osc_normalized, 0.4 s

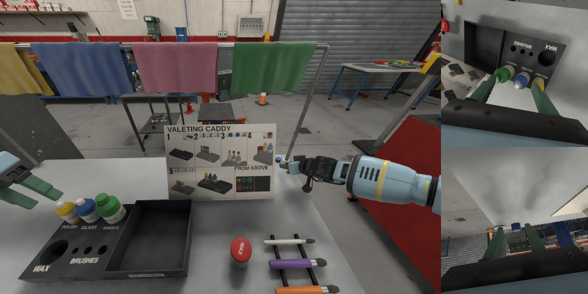R 676 -347 838, 75 12 -65, -17 99 0, 44. L 417 410 1023, 1 -36 -93, 0 93 -36, 75. Base. Camera 195 -5 1336, 79 -4 -62, -5 -100 0

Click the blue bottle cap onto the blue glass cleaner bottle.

[0.153, 0.019, -0.054, 0.000, 0.000, 0.000, 0.31, 0.000, 0.000, 0.000, 0.000, 0.000, 0.000, -0.37, 0.000, 0.000, 0.000]
